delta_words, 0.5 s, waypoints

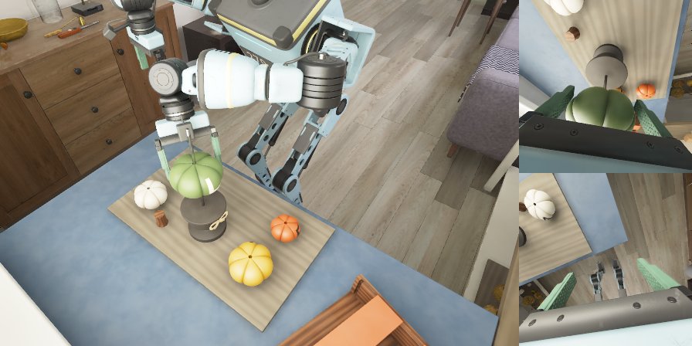R -304 492 867, 0 100 0, -67 0 74, 110. L -156 553 543, 16 91 -39, 94 -1 35, 107. Base. Camera 759, -1 73 69, 100 1 0

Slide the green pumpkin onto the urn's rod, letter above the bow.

R right 0 L down 75 tipaway 0 close 9
